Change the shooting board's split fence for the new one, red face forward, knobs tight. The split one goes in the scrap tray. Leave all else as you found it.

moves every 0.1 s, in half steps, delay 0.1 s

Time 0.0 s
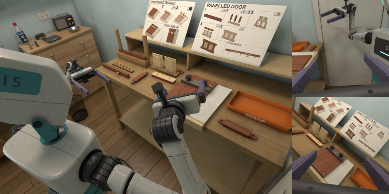C540 R524598371530529591592467479128e521646282 L422626425572517432433489426128e330666437

hold
R500494500 L500494500
R500480500e500480500 L500480500e500482500
R500464500e500464500 L500464500e500464500
R500454500e500454500 L500454500e500454500
R500452500e500452500 L500452500e501454502
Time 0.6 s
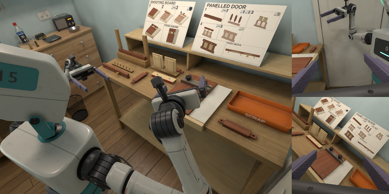C540 R524592371530529591592467479128e521641282 L422620425572517432433490427128e331662438

R500456500e500456500 L500456500e501458502
R500464500e500466500 L500464500e500464500
R500478500e499480502 L500478500e497474495
hold
hold
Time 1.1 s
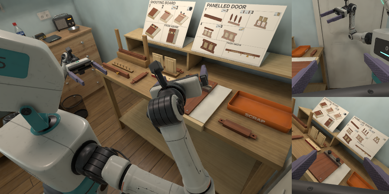C540 R524583371530529591592467479128e521631282 L422611425572517432433490426128e331651438

hold
hold
hold
R500500500 B502500497
B507500489
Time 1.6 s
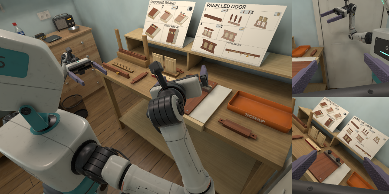C540 R524583371531529591592467479128e521631282 L422611425572517432433490427128e330651437

B515500478
R502502501 B523499467
B531499456
R502500499 B537498447
L502500501 B542498439
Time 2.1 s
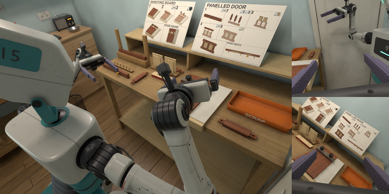C540 R534583365541529586589467469128e520631278 L439611431563517424425490435128e346651451

L504500499 B546497432
B550497427
B552496425
B552496424
R501500498 B551496424
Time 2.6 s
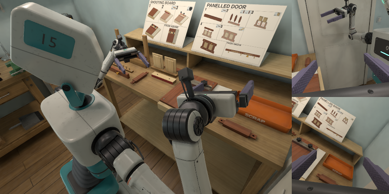C540 R553583347563529572577467446128e517631268 L480611437540517410410489458128e394651480

B550497426
L500500500500500500500 B547497431
B543497437
B537498445
B531499454
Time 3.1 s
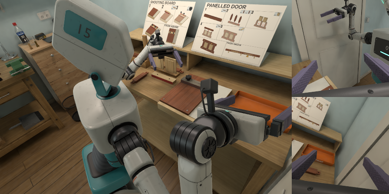C540 R567583325579529553561467427128e511631258 L520611431515517402402489483128e450651496

B525499464
R499500502 L498500501 B518499474
B510500486
R499498502 L496498501
hold
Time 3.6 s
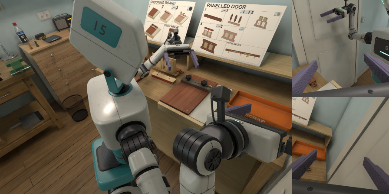C540 R571583316585529545553467422128e507631254 L535611426505517401401489494128e477651498

hold
R500502500
hold
hold
hold
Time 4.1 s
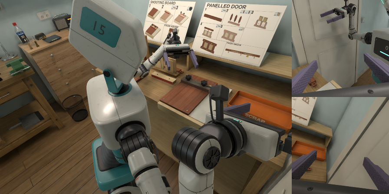C540 R570583317585529545553467422128e507631254 L534611426505517402401489493128e476651498

L502508509508502494460
L507518519519504484460
L512530532532508473460
L515540543543512464500
L520546551550518461460e516440508
L519548553551522462460e506428516
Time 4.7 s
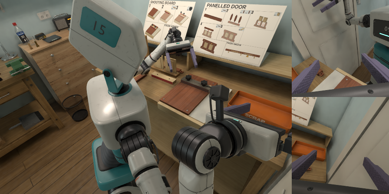C540 R571583317585529545553467422128e507631254 L536617433504537407400510499105e479644499

L518548557551526462472e497420520
L520546559551528464500e493420517
L520544559550532468500e497424510
L520544559551536470500e499428502
L520544559550538474500e496434499
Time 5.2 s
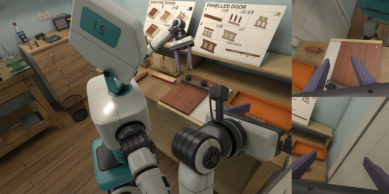C540 R570583317585529545553467422128e507631254 L541630448503575433413535535059e480624502

L519542561549540478500e497438495
L519542561550542482500e498442491
L519540561550546484500e503446488
L518540558548548490500e502450486
L516540556545546493500e504462486
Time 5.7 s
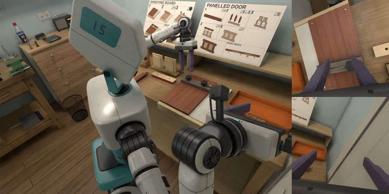C540 R570583317585529545553467422128e507631254 L547642465501597474443522579059e480607501

L512536540532536496500e504482491
L508530525519526499500
L503516511509514498500
hold
L500500500
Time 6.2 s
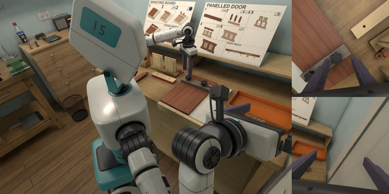C540 R571583317585529545553467422128e507631254 L549650475500600500470500595059e481603498

hold
L501502498
L504508491500502500500
L510518484502504501500
L510532486
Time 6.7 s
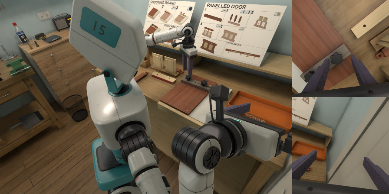C540 R570583317585529545553467422128e507631254 L550651474500600500471500596059e481603498

L506542491
L503540497
L501532498
L500516500
L500506500
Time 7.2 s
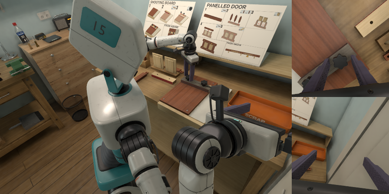C540 R570583317585529545553467422128e507631254 L551660472500600501472499596059e483607498

hold
L500500500500502500468
hold
hold
hold
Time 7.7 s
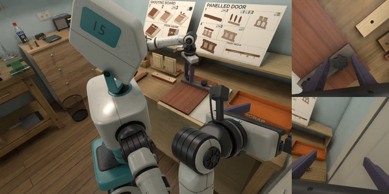C540 R570583317585529545553467422128e507631254 L551661472500600501473499596059e483607499

hold
hold
hold
hold
L500500500500452500500
L500500500500406500500
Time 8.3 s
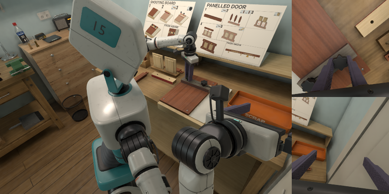C540 R570583317585529545553467422128e507631254 L551661472500600501468499595035e483607499

L500500500500390500500
L500500500500390500500
L500500500500390500500e496486499
L500500500500390500500
L500500500500390500500
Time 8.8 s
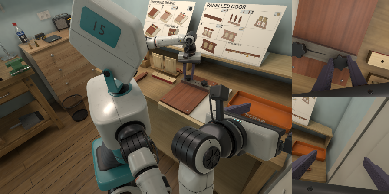C540 R570583317585529545553467422128e507631254 L551661472499600500402499521035e482606498

L502500499500390500500
L502500499501390498500
L502500499501390498500
L502500501500390500500
L502500501502390501500
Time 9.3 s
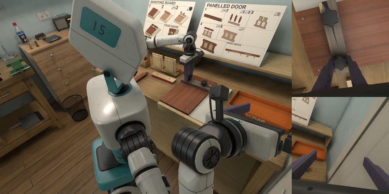C540 R570583317585529545553467422128e507631254 L551661472499600500433499426035e482604498

L502500501502388501500e499484496
L502500501502388501500
L502500501502390501500
L502500501502390501500
L502500501502390501500
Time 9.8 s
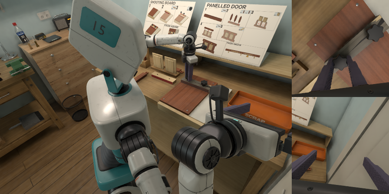C540 R570583317585529545553467422128e507631254 L551661472500600499531500405035e481602498

L502500501502390501500
L502500501502390501500
L502500501502390501500e500484494
L502500501502390501500
L501500502502388501500
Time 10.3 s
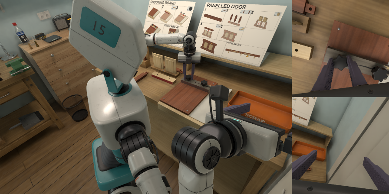C540 R570583317585529545553467422128e507631254 L551661472500600500598500480035e481599497

L501500502501388502500
L501500502499398502514
L501500502499436502500
hold
hold
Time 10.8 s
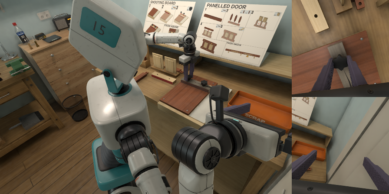C540 R570583316585529545553467422128e507631254 L551661472500600500582500557044e480597497

L498500499499508502500
L499500498500548500500
L500500500500592500500e502504501
L499500502500612500500
L500500500500614500500
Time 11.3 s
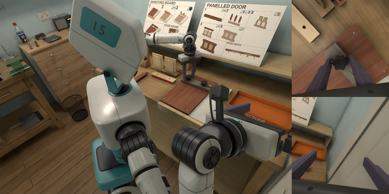C540 R570583317585529545553467422128e507631254 L551661472500600500599500514049e481598497

L500500500500614500500
L500500500500616500500
L500500500500616500500
L500500500500614500500
L500500500500614500500e499504502
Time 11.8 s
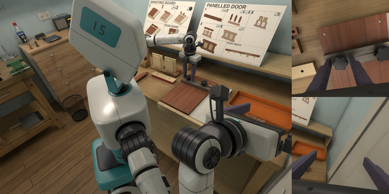C540 R570583317585529545553467422128e507631254 L551661472499600500558500419049e481601497

L500500500500614500500
L500500500500614500500
L500502500500614500500
L500500500500616500500
L500500500500616500500
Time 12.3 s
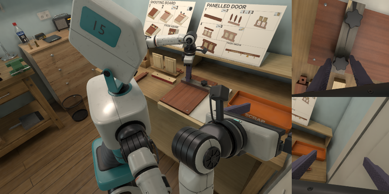C540 R570583317585529545553467422128e507631254 L551661472500600501455500411049e482603498

L500500500500614500500e502506501
L500500500499614502500
L500500500499614502500
L501500498500614500500
L500500500500614500500e500500500
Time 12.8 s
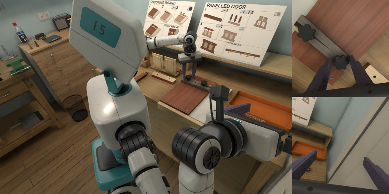C540 R571583317585529545553467422128e507631254 L551661472500600500400500499049e482606498

L500500500500616500500
L500500500500616500500
L500500500499614502500
L500500500499614502500
L500500500500606500477
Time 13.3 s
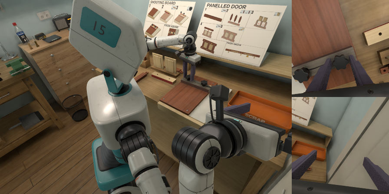C540 R570583317585529545553467422128e507631254 L551661472500600500453500588049e483607498

L499500502500566500500
hold
L500500500500504500500
L500500500
hold
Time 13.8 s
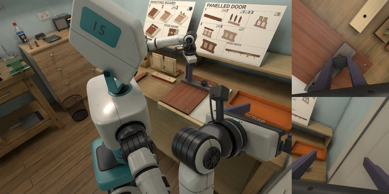C540 R571583316585529545553467422128e507631254 L551661472500600500492500600035e483608499

L500500500502490501500
L500500500502450501500
L500500500502408501500e498492499
L500500500502390501500
L500500500502386501500
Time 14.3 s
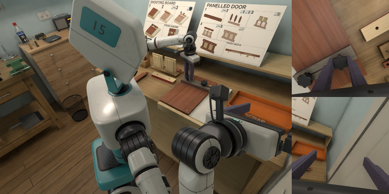C540 R570583317585529545553467422128e507631254 L551661472500600500447500585035e483608499

L500500500502386501500
L500500500502386501500e499488498
L500500500502384501500
L500500500502384501500
L501500498502386501500
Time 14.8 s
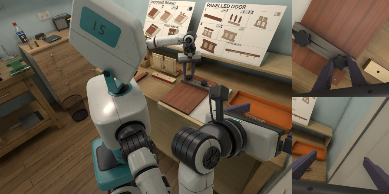C540 R570583317585529545553467422128e507631254 L551661472500600500400500492035e482606499

L502500499502386501500
L502500499501386502500e502488494
L502500501499386502500
L502500501499384502500
L502500501499384502500
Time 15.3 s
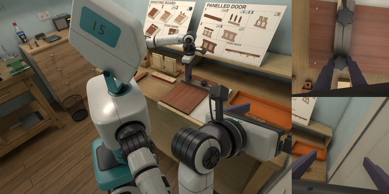C540 R570583316585529545553467422128e507631254 L551661472500600500460500408035e481603498

L502500501500386500500e503488495
L502500501500386500500
L502500501500384500500
L502500501500384500500
L502500501500386500500e502486494
